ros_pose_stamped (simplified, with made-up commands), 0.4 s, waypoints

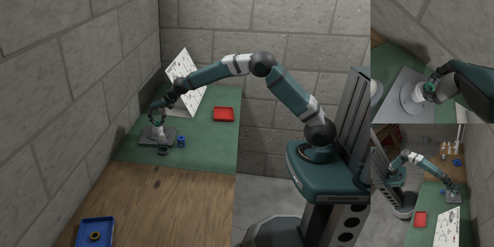R 707 -258 855, 3 -2 -100, 92 -39 4, 25, tips 15 27 124, 21 67 125, 4 67 125. Base. Camera 566 937 1572, 1 -85 -52, -100 -1 0
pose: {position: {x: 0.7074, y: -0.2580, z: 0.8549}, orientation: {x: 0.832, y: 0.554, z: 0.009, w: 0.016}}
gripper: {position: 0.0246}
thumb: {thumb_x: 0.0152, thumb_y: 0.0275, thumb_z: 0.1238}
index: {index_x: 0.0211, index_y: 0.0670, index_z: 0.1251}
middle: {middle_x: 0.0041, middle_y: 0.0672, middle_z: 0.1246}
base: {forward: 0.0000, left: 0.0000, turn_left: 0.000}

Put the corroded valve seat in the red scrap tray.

pose: {position: {x: 0.6635, y: -0.2861, z: 0.8718}, orientation: {x: 0.851, y: 0.526, z: 0.008, w: 0.016}}
gripper: {position: 0.0092}
thumb: {thumb_x: 0.0168, thumb_y: 0.0438, thumb_z: 0.1196}
index: {index_x: 0.0209, index_y: 0.0548, index_z: 0.1219}
middle: {middle_x: 0.0040, middle_y: 0.0621, middle_z: 0.1236}
